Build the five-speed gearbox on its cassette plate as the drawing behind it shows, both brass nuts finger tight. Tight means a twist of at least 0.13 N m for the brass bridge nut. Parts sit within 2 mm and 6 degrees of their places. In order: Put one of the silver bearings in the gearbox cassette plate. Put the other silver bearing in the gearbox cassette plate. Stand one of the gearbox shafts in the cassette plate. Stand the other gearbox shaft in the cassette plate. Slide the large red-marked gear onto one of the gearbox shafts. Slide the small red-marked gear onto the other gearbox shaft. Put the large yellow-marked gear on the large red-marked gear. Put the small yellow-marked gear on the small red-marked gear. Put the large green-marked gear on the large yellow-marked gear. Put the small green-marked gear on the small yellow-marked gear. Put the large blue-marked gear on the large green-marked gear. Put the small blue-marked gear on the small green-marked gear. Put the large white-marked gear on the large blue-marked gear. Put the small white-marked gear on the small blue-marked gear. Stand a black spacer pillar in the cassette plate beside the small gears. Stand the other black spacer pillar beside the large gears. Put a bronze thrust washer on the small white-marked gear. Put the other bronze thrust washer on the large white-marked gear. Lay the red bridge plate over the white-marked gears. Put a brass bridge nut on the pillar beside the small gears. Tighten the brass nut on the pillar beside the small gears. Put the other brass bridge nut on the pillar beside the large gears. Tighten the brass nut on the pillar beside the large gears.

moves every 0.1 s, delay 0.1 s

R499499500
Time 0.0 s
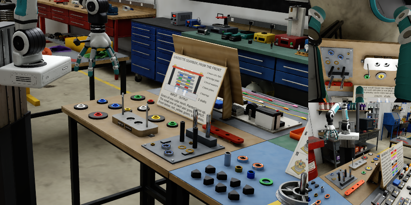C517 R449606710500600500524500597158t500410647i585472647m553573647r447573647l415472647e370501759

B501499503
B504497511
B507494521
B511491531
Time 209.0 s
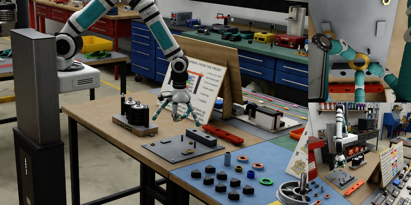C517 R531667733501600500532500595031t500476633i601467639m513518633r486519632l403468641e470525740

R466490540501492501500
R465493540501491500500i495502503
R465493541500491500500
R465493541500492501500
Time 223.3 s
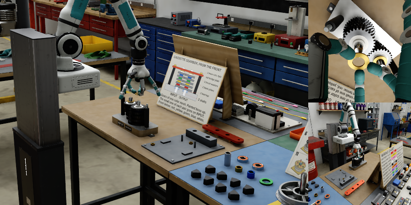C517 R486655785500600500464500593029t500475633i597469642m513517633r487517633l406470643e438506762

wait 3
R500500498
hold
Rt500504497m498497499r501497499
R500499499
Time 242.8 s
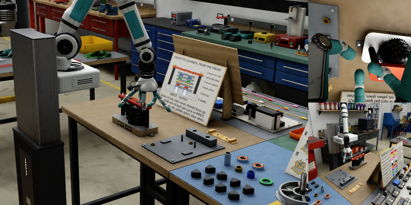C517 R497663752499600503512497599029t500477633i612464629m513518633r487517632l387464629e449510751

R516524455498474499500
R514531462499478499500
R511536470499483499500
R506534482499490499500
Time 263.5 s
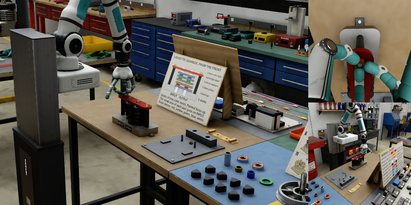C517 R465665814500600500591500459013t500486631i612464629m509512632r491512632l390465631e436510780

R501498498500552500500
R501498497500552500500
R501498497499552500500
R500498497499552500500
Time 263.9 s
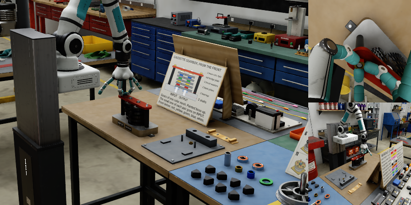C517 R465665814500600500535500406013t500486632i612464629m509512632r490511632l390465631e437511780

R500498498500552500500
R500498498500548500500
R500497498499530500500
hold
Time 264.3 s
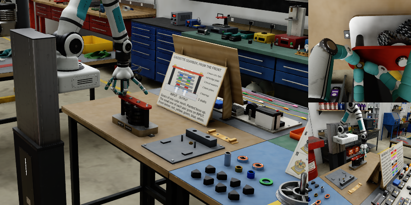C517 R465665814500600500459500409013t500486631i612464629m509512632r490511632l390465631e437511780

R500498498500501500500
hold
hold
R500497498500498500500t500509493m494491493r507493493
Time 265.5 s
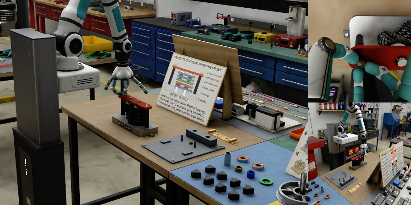C517 R465665814500600500478500402018t500484631i612464629m510514632r488513632l393465632e436510780

R500500498500449500500l497499499
R500500499500449500500m501501501r500501501
R500499499500449501500l498499498
R500499498500449501500
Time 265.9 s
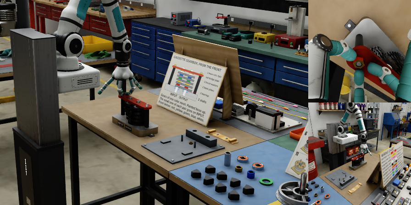C517 R465665814501600500552500414028t500478632i613463629m513518632r486518632l388464630e436510780

R500499498500450500500r501500500l499500499
R500499498500450500500l498499498
R499499499500449500500l498499498
R500499499500449500500l497499497
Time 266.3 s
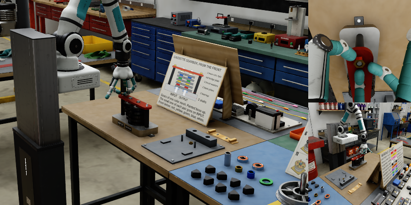C517 R465665814500600499597500475029t500478632i613464629m513518633r487518633l390464632e436510780

R500499499501449500500
R500499498501449500500
R500499498500449500500
R500500499500449500500
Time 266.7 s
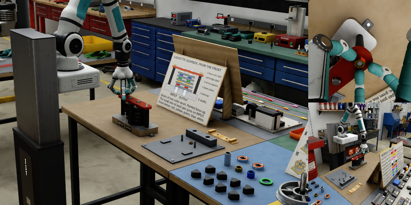C517 R465665814500600500587499550028t500478632i613464629m513518633r487518633l389464631e436510780

R500500499500449500500
R500499498500450500500
R500499498500449500500
R499499498500449500500
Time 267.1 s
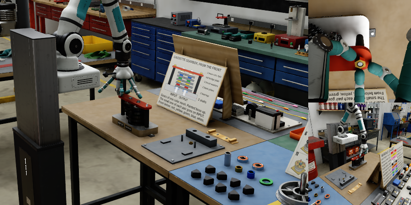C517 R466665814500600500527500596028t500478632i613464629m513518633r487518633l389464631e436510780

R500499499500449500500
R500499499500449500500
R500499498500449500500
R500499498500449500500
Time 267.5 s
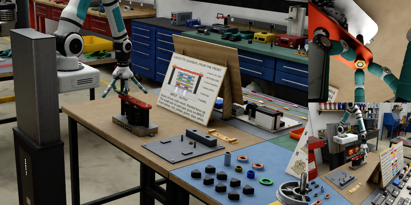C517 R465665814500600500452500588028t500478632i613464629m513518633r487518633l389464631e436510780

R500499499500450500500
R500499499500450500500
R500499498501453500500
R500499498501470500500
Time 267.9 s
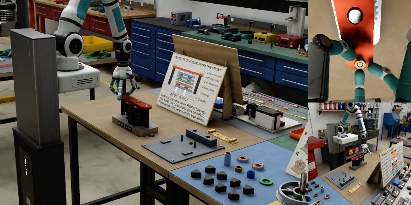C517 R466665814500600500404500529028t500478632i613464629m513518633r487518633l389464631e436510780

hold
hold
hold
R499500499500501500500t500503500m498497500r502497500
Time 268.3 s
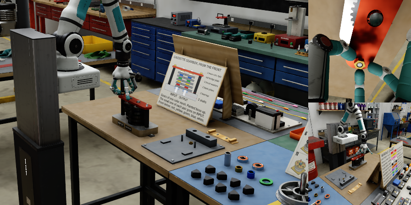C517 R466665814500600500400500503028t500478632i613464629m513518633r487518633l389464631e436510780

R499500499500502500500t500505500m497495500r503496500
R500499498500503500500r503496500
R500499498500503500500t500504500m497495499r503496500
R500499498500503500500t500504501m497496500r503496500
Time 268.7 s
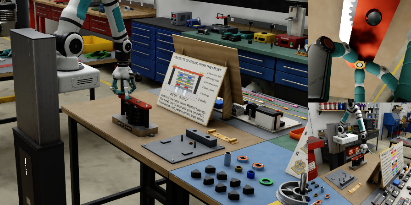C517 R465665814500600500400500506019t500482632i613464629m510514633r490514633l389464631e436510780

R500499499500502500500t500504501m499500500r502498500
Rt500501500m499499499r501499499
Rt500506494i498500501m495493494r505494494l500500499
Rt500513488i496501504m491488489r508488489l502501502
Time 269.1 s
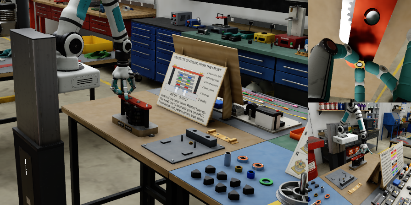C517 R465665814500600500400500509016t500485633i613464629m510513634r491513633l389464631e436510780

Rt500517484i494502505m488484484r511485485l505502504
Ri502500498m489485485l494498494
Ri504499496l495498495
Ri503499496l495498495
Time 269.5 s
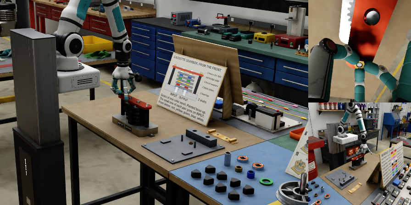C517 R465665814500600500400500509013t500486632i610465632m509512633r491512632l390464632e436510780

hold
hold
Rl501500500
hold
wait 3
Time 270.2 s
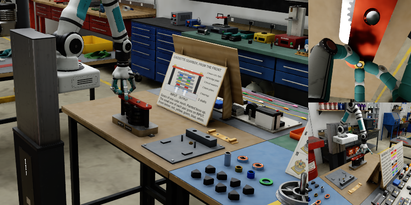C517 R465665814500600500400500509013t500486632i610464630m509512633r491512632l389464629e436510780

R500499498500523500500
R500499498500545500500
R500499499500551500500
R500499499500551500500
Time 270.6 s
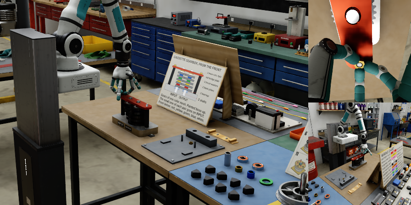C517 R465665814500600500413500550013t500486632i610464630m509512633r491512632l389464630e436510780

R501499499500552500500
R501499498500552500500
R501499498500552500500
R501499498500552500500
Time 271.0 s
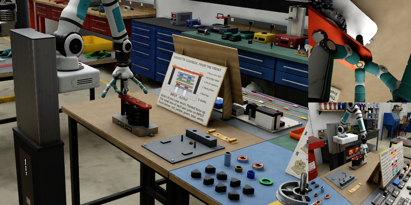C517 R465665814500600500474500596013t500486632i610464630m510512633r492513632l389464630e436510780

R501499498500552500500
R501499498500552499500
R501499498500552499500
R500499498501552500500
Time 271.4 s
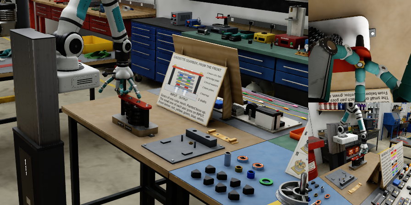C517 R465665814500600499550500586013t500486632i610464630m510512633r492512632l389464630e436510780

R501499498501552500500
R501499498500552500500
R501499498500552500500
R501499498500552500500
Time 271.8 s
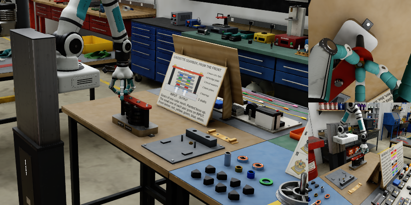C517 R465665814500600500597500525013t500486632i610464630m510511633r493512632l389464630e436510780

R501499498500552499500
R501499498500552499500
R501499498501552500500
R501499498501552500500
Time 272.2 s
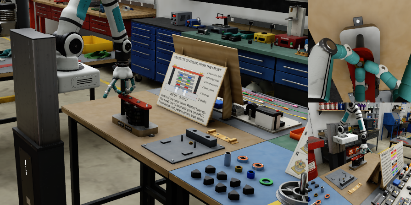C517 R465665814500600499586500449013t500485632i610464630m510511633r492512632l389464630e436511780

R501499498500552500500
R500499498499552500500
R500499498500552499500
R500499498500552499500
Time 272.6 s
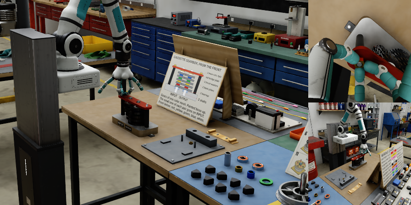C517 R465665814500600500523500403013t500485632i610464630m510511632r492512632l389464630e436511780

R500499498500552500500
R501499498500548500500
R501499498500530500500
hold
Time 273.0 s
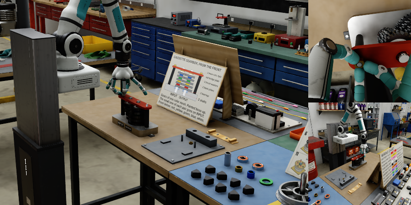C517 R465665814500600500453500412013t500485632i610464630m509511632r491512632l389464630e436510780

hold
hold
Rt500509493i501500499m494492493r506492493
R500499498500497500500t500499500i501500500m500499500r500499500
R500499498500496500500i501500500m500501500r500501500
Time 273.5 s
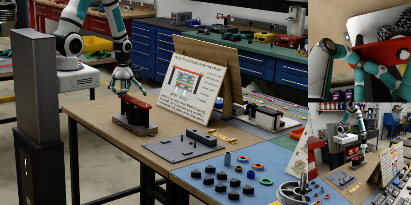C517 R465665814500600500450500413013t500485632i610464630m509511632r491512632l389464630e436510780

R500499499500495500500t500499500i499500500m501501500r500501500
R500500499500492500500t500499500r500501500
R500500499500486500500m501501499r500501499
R500499499500471500500t500495499i501500499m503504499r497505499
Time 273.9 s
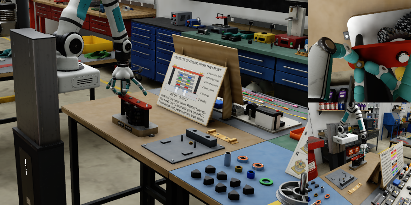C517 R465665814500600500460500408017t500483633i608465631m510513633r490513633l389464630e436511780

R500499499500456500500t500494500i502499500m504505500r496506499l499500500
R500499499500450500500i500500501m503504500r497505500
R500499498500449500500i503499499r499502501
R500499498500449500500m500501500
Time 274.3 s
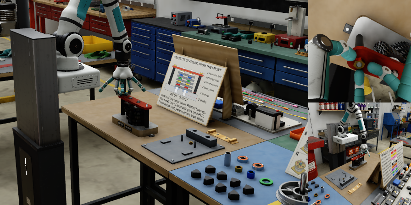C517 R465665814500600499524499403029t500478632i610464631m513517632r486518632l388463629e436511780

R500499498500449500500
R500499498500449501500l499500500
R500500498500449501500
R500500499501449500500
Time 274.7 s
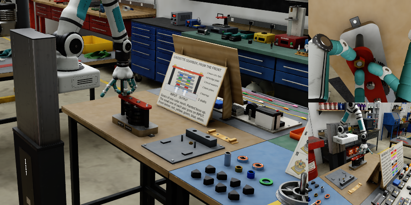C517 R465665814500600499585500447029t500477633i613464629m513518632r486518633l387463629e436511780

R499499499501449500500
R499499498500448500500
R500499498500448500500
R500499499500449500500
